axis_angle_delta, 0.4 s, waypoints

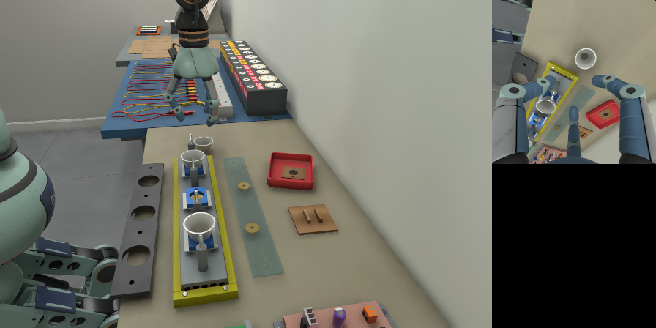R 379 -90 121, 0 -1 -100, 95 -30 0, 64, tips 0 -40 146, 35 20 147, -35 20 147. Base. Camera 142 -744 414, 41 75 -52, 88 -47 1

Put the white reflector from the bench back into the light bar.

position: 1.8 3.8 -4.9; rotation: 0.87 -0.47 -0.17 0.6; gripper: 6.4; thumb: 0.0 0.2 0.0; index: 0.1 0.0 0.0; middle: 0.0 0.0 0.0
base: 0.0 0.0 0.0
